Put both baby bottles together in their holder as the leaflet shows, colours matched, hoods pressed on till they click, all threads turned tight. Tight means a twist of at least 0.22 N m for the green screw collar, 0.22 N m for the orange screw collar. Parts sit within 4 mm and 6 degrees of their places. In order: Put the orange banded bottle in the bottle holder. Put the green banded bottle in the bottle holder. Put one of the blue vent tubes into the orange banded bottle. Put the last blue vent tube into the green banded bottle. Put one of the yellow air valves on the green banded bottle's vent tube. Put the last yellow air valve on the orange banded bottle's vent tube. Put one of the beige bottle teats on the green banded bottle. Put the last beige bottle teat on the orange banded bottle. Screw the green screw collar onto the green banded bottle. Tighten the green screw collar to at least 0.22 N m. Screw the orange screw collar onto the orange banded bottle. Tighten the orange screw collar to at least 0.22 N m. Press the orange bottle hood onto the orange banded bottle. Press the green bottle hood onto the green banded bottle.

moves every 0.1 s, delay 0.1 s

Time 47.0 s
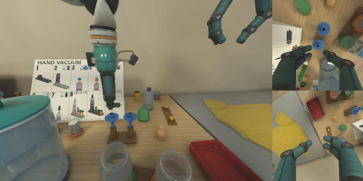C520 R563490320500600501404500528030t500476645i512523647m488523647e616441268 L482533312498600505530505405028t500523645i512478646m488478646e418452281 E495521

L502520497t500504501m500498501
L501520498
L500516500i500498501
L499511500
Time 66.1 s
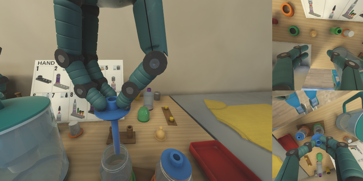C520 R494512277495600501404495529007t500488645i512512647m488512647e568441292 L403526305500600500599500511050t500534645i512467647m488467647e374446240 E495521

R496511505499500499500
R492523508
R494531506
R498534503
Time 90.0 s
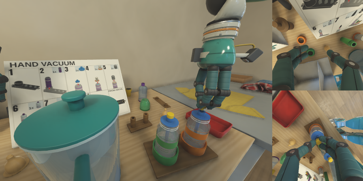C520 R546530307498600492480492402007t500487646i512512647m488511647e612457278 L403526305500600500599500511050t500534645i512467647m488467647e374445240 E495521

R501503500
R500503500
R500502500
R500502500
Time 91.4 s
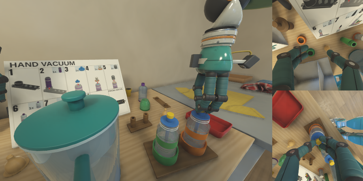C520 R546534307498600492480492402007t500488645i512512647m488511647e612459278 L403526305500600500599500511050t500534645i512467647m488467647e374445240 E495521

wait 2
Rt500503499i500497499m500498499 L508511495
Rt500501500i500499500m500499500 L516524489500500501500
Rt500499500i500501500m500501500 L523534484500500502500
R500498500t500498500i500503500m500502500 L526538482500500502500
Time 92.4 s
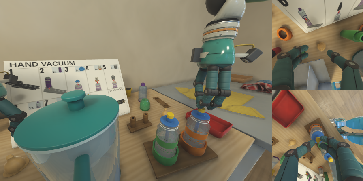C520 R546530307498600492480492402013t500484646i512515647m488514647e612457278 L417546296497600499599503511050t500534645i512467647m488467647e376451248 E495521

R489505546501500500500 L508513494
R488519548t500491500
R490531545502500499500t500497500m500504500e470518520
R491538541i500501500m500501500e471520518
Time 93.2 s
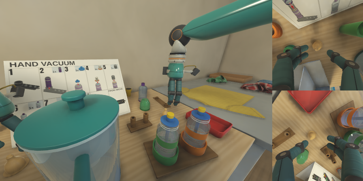C520 R539546342499600495480495402050t500466645i512533646m488533647e589471292 L422554292496600500599504511050t500534645i512467647m488467647e377454251 E495521

R498514510502500500500
R500505503
hold
hold
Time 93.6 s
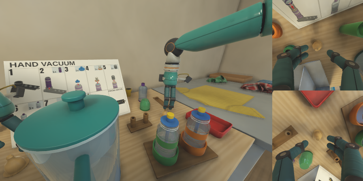C520 R538554347499600496480496402050t500466645i512533646m488533647e585475294 L422554292496600500599504511050t500534645i512467647m488467647e377454251 E495521

L499511499
L499521499
L500525499
L500523500
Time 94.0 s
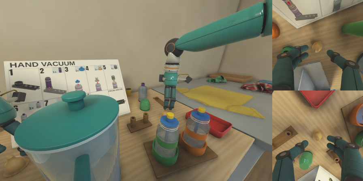C520 R538554347499600496480496402050t500466645i512533646m488533647e585475294 L422559291496600500599504511050t500534645i512467647m488467647e378457252 E495521

L500519499
L500513499e504505506
L499507500
hold
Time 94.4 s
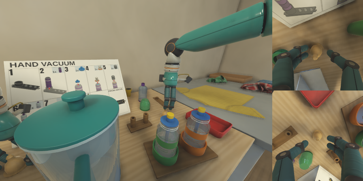C520 R538554347499600497480496402050t500466645i512533646m488533647e585475294 L422566291496600500599504511050t500534645i512467647m488467647e379461255 E495521

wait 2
Lt500495500i500506500m500506500
hold
Lt500495500i500506500
Lt500495500i500506500m500506500
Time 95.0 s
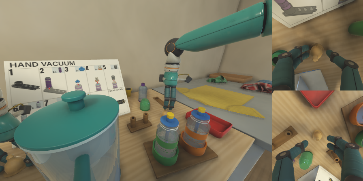C520 R538554347499600497480496402050t500466645i512533646m488533647e585475294 L422567291496600500599504511045t500532646i512470647m488469647e379461255 E495521

Lt500495500i500506500m500506500
Lt500495500i500506500m500506500
Lt500495500i500506500m500506500
Lt500495500i500506500m500506500
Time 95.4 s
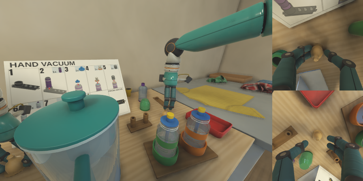C520 R538554347499600497480496402050t500466645i512533646m488533647e585475294 L422567291496600500599504511031t500525645i512477647m488477647e379461255 E495521

Lt500499500i500506500m500506500
Lt500497499i500503499m500503499
Lt500494498i500504498m500504498
Lt500491497i500504498m500504498
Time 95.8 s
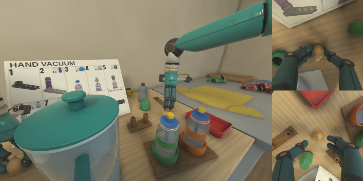C520 R538554347499600497480496402050t500466645i512533646m488533647e585475294 L422567291496600500599504511026t500524646i512481647m488480647e379461255 E495521

Li500505498m500505498
hold
Li500506498
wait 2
L501490500
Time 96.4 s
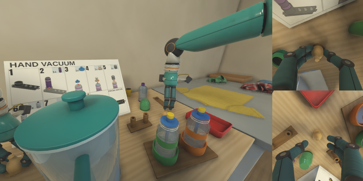C520 R538554347499600497480496402050t500466645i512533646m488533647e585475294 L422567291496600500599504511024t500523645i512481647m488480647e379461255 E495521

L502478501
L505466504
R500500500 L510459508
L518455514
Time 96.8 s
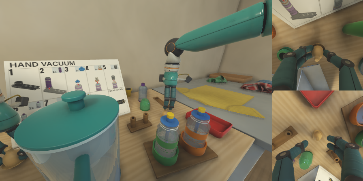C520 R538554347499600497480496402050t500466645i512533646m488533647e585475294 L423558292496600500599504511024t500523645i512481647m488480647e378456253 E495521

L527456520e517479514
L535462526
L540468530
L543474532
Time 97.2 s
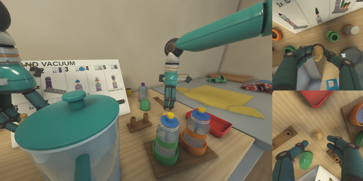C520 R538554347499600496480496402050t500466645i512533646m488533647e585475294 L434540300496600500599504511024t500523645i512481647m488480647e385448258 E495521

L544478532
L547480530
L549482526e543495526
L553484518e546494523
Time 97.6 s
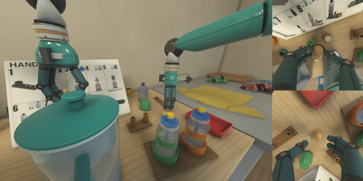C520 R538554347499600497480496402050t500466645i512533646m488533647e585475294 L454529314496600499599504511024t500523645i512481647m488480647e401446271 E495521

L556486510
L556489500
L556492491501500500500
L555495482
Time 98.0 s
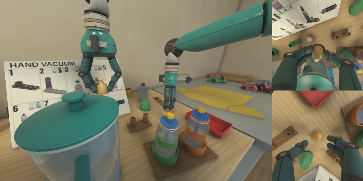C520 R538554347499600496480496402050t500466645i512533646m488533647e585476294 L478524318496600499599504511024t500523645i512481647m488480647e420444280 E495521

L553498475
L551500471e538494503
L550503469
L547506470
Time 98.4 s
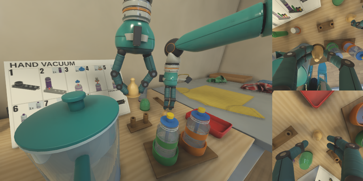C520 R538554347499600496480496402050t500466645i512533646m488533647e585476294 L502522308496600499599504511024t500523645i512481647m488480647e438442282 E495521

L543508473
L533512479
L521515487
L510511494
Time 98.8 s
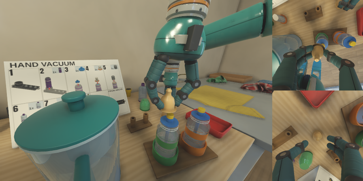C520 R538554347499600496480496402050t500466645i512533646m488533647e585476294 L521526296496600499599504511024t500523645i512481647m488480647e453444282 E495521

hold
hold
hold
L500501507501500500500
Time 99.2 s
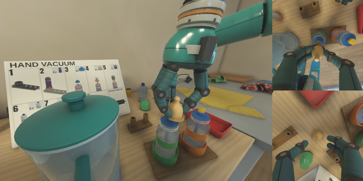C520 R538554347499600497480496402050t500466645i512533646m488533647e585475294 L523528294496600499599504511024t500523645i512481647m488480647e456445282 E495521

L500502513502500500500
L500504510
L500506503
L500512500
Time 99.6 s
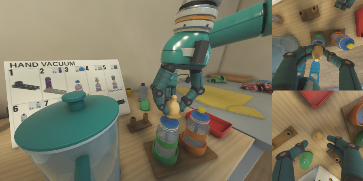C520 R538554347499600497480496402050t500466645i512533646m488533647e585475294 L523529298496600501599504511024t500523645i512481647m488480647e456447283 E495521

L500517500
L500514500
L500508500
hold
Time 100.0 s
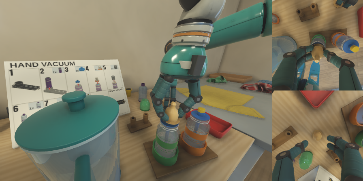C520 R538554347499600497480497402050t500466645i512533646m488533647e585476294 L523534298496600501599504511024t500522645i512482646m488481646e457449283 E495521

hold
hold
hold
L500500500
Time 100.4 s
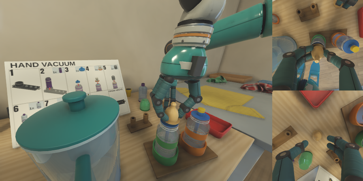C520 R538554347499600496480496402050t500466645i512533646m488533647e585476294 L523534298496600501599504511024t500522645i512482646m488480646e457449283 E495521

L500493499
L500486496500500500500
L500482493
L501488489
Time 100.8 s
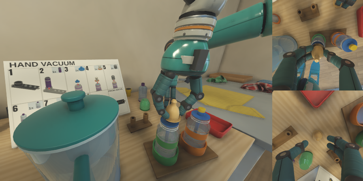C521 R538554347499600496480496402050t500466645i512533646m488533647e585475293 L523531297496600501599504511024t500522645i512481646m488480646e457447283 E495521

L501496488
L501500493
Le502496499
hold
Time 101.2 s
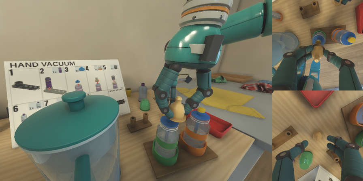C520 R538554347499600497480496402050t500466645i512533646m488533647e585475294 L524528293496600501599504511024t500522645i512481646m488480646e456445282 E495521

hold
L499501509499500500500
L498503517
L498506513
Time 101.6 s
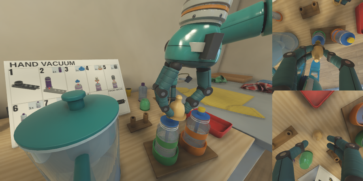C520 R538553347499600497480497402050t500466645i512533646m488533647e585475294 L524528295496600500599504511024t500522645i512481646m488480646e457444282 E495521

L500508505
L501513501
L500517500
L500514500
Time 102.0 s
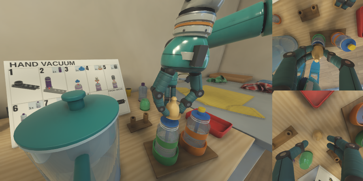C520 R538553347499600497480496402050t500466645i512533646m488533647e585475294 L523532298496600500599504511024t500522645i512481646m488480646e457447283 E495521

L500508500
hold
hold
hold
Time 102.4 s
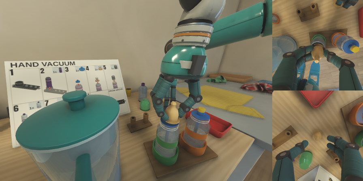C520 R538554347499600497480496402050t500466645i512533646m488533647e585475294 L523534298496600500599504511024t500522645i512482646m488480646e458449283 E495521

hold
L500500500
L500493499
L500486496
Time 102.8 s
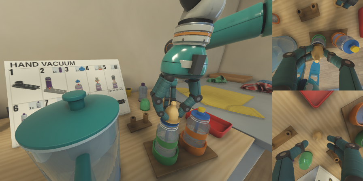C520 R538554347499600496480496402050t500466645i512533646m488533647e585475294 L523534298495600500599505511024t500522645i512481646m488480646e458449283 E495521

L500482492
L501489489
L501497488
L501500493
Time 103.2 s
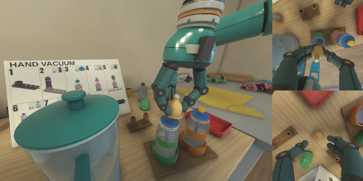C520 R538553347499600497480497402050t500466645i512533646m488533647e585475294 L524528295496600500599504511024t500522645i512481646m488480646e457445282 E495521

hold
L500500500
hold
L500501501
L499502509499500501500
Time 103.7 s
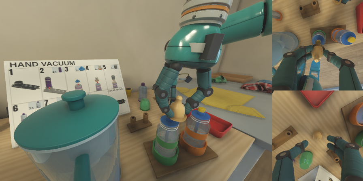C520 R538553347499600497480496402050t500466645i512533646m488533647e585475294 L524528293496600500599504511024t500522645i512481646m488480646e457444282 E495521

L498503516
L499505512
L500507504
L500513501
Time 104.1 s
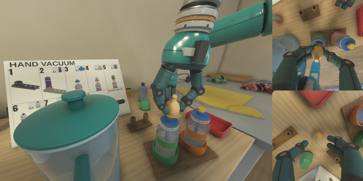C520 R538553347499600497480496402050t500466645i512533646m488533647e585475294 L523529298495600499599505511024t500522645i512481646m488480646e457446283 E495521

L500517500
L500514500
L500508500
hold
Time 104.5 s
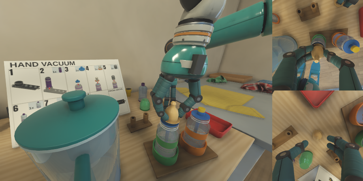C520 R538553347499600497480497402050t500466645i512533646m488533647e585475294 L523534298495600500599505511024t500522645i512481646m488480646e458449283 E495521

hold
hold
hold
L499500500
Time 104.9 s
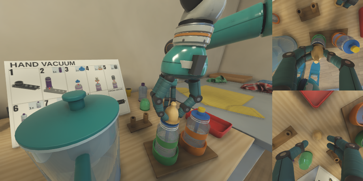C520 R538554347499600496480496402050t500466645i512533646m488533647e585476294 L524534298495600500599505511024t500522645i512481646m488480646e458449283 E495521

L499493499
L500486496
L501482492
L501489489
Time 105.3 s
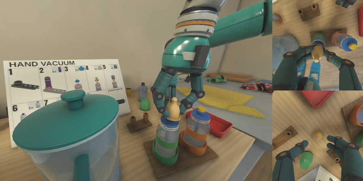C521 R538553347499600497480496402050t500466645i512533646m488533647e585475294 L523530297495600499599505511024t500522645i512481646m488480646e457447283 E495521

L501497488
L501500493
L500500498
hold
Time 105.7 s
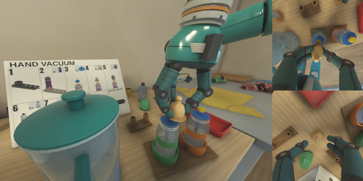C520 R538553347499600497480496402050t500466645i512533646m488533647e585475294 L524528293495600499599505511024t500522645i512481646m488480646e457445282 E495521

hold
L500502510
L499503518
L499505513
L500507504
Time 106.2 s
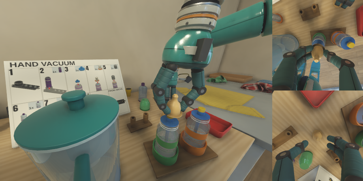C520 R538553347499600497480496402050t500466645i512533646m488533647e585475294 L523529298495600499599505511024t500522645i512481646m488480646e457446283 E495521

L500513500e503504500
L500517500
L500514500
L500508500
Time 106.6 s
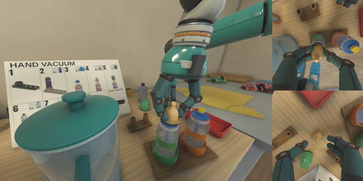C520 R538554347499600497480497402050t500466645i512533646m488533647e585475294 L523534298495600499599505511024t500522645i512482646m488480646e458449283 E495521

L499508500
hold
hold
hold
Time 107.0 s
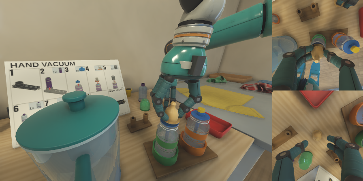C520 R538554347499600496480496402050t500466645i512533646m488533647e585476294 L523534298495600500599505511024t500522645i512481646m488480646e458449283 E495521

L500501500
L500493499
L500486496
L500483492
L501489489
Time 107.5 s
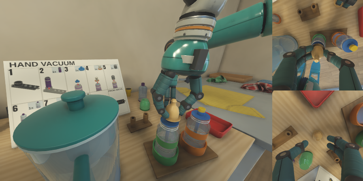C521 R538554347499600497480496402050t500466645i512533646m488533647e585475293 L523531297495600499599505511024t500522645i512481646m488480646e458447283 E495521

L501497488
hold
L500500498
hold
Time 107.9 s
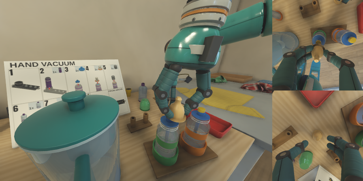C520 R538554347499600497480496402050t500466645i512533646m488533647e585475294 L524528293495600499599505511024t500522645i512481646m488480646e457445282 E495521

hold
L500501509
L499503517
L499506513
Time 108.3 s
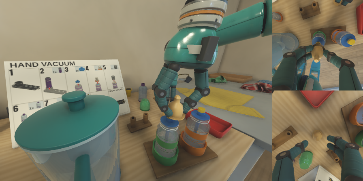C520 R538554347499600497480496402050t500466645i512533646m488533647e585475294 L524528296495600499599505511024t500522645i512481646m488480646e457445282 E495521

L499508505
L500513500
L500517500
L500514500
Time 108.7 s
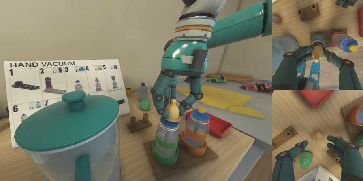C520 R538554347499600497480496402050t500466645i512533646m488533647e585475294 L523533298495600499599505511024t500522645i512481646m488480646e458448283 E495521

L500508500
L499509500
hold
hold
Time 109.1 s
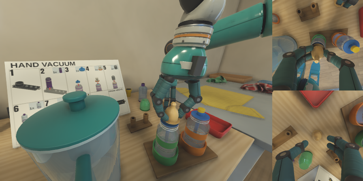C520 R538554347499600497480496402050t500466645i512533646m488533647e585476294 L524534298495600500599505511024t500522645i512482646m488480646e458450283 E495521

hold
L500501500
L500494499
L500486496
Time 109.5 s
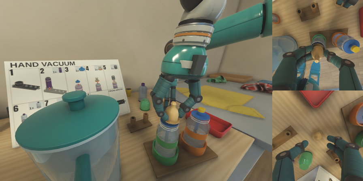C520 R538554347499600496480496402050t500466645i512533646m488533647e585476294 L523534298494600499599506511024t500522645i512481646m488480646e458449283 E495521

L500482492
L501489489
L501497489
L501500493
